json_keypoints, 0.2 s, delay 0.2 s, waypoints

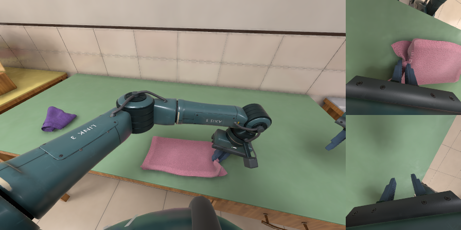R 398 -396 964, 0 -1 -100, -86 -51 1, 41. L 406 -94 840, -1 25 -97, -1 97 25, 9. Base. Camera 113 15 1274, 75 14 -65, 18 -98 0
{"right": {"points": [398.5, -395.7, 1083.7, 424.2, -380.9, 963.5, 371.9, -412.0, 963.9]}, "left": {"points": [406.4, -123.7, 956.1, 405.5, -79.8, 843.5, 405.7, -108.1, 836.3]}, "base": [0.0, 0.0, 0.000]}

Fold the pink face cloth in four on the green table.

{"right": {"points": [398.9, -395.3, 1083.9, 424.8, -380.7, 963.7, 372.2, -411.2, 964.1]}, "left": {"points": [407.6, -67.0, 1020.5, 406.3, -36.2, 903.8, 406.4, -61.5, 900.0]}, "base": [0.5, 0.7, 0.001]}
